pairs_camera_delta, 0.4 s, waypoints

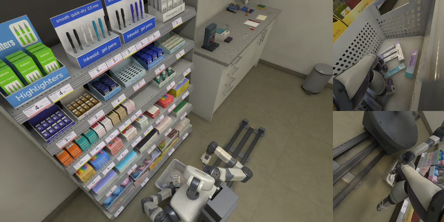R 364 468 1757, 7 40 92, -54 79 -30, 72, tips 15 -12 123, 16 105 124, 6 44 74, -10 40 67, -22 39 60. L 71 763 1940, 11 64 76, 15 74 -65, 17, tips 17 -24 107, 17 -69 108, 6 -44 75, -10 -40 66, -21 -39 60. Base. Camera 1965, -3 -66 -75

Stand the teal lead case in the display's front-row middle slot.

R: position x=+0 y=+0 z=+0 grip=-1 thumb thumb_x=+0 thumb_y=+0 thumb_z=+0 index index_x=+0 index_y=+0 index_z=+0 middle middle_x=+0 middle_y=+0 middle_z=+0 ring ring_x=+0 ring_y=+0 ring_z=+0 little little_x=+0 little_y=+0 little_z=+0 | L: position x=+0 y=+1 z=+0 grip=-7 thumb thumb_x=+0 thumb_y=-5 thumb_z=+0 index index_x=+0 index_y=+7 index_z=+0 middle middle_x=+0 middle_y=+0 middle_z=+0 ring ring_x=+0 ring_y=+0 ring_z=+0 little little_x=+1 little_y=+0 little_z=+0 | base forward=+0 left=+0 turn_left=+0.0
